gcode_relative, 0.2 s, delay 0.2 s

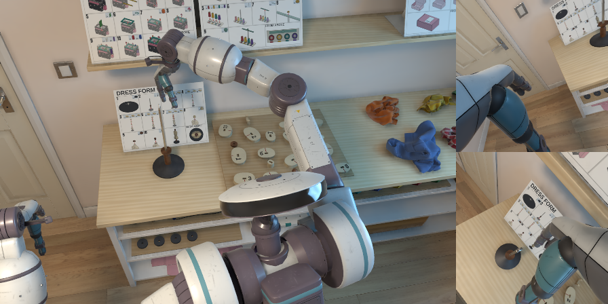R 868 61 1194, -41 -1 -91, 90 14 -41, 70, tips 21 -3 153, 22 121 155, 9 55 93. L 503 598 1105, 0 -1 -100, -100 0 0, 119, tips 22 14 152, 30 -130 154, 6 -130 154. Base. Camera -305 301 2150, 63 -27 -73, -38 -92 1

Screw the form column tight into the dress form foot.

T1 G91 G1 X-4.2 Y-9.0 Z-49.8 A6.8 B-5.2 C-8.5 S46.0
T1 M100 (thumb) -0.1 7.5 0.0
T1 M100 (index) 0.0 -7.5 -0.2
